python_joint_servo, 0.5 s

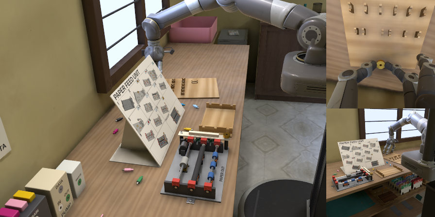R joints 24 70 31 50 -54 78 -127, 787 -139 64, 0 0 -100, -29 96 0, 20, tips 0 -23 176, 30 103 172, 0 21 178, -30 100 173. Torso joints 783. Base. Camera 146 1275 686, 35 -81 -46, -93 -37 -6
arm.servo_j([0.413, 1.225, 0.546, 0.875, -0.946, 1.366, -2.214])
arm.gripper.move(0.020)
arm.move_thumb(0.000, -0.023, 0.176)
arm.move_index(0.030, 0.103, 0.172)
arm.move_middle(0.000, 0.021, 0.178)
arm.move_ring(-0.030, 0.100, 0.173)
torso.move(0.783)
base.move(0.000, 0.000, 0.000)

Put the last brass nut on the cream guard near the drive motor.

arm.servo_j([0.544, 1.000, 0.624, 1.330, -0.938, 1.176, -2.085])
arm.gripper.move(0.005)
arm.move_thumb(0.000, -0.017, 0.174)
arm.move_index(0.030, 0.101, 0.174)
arm.move_middle(0.000, 0.012, 0.175)
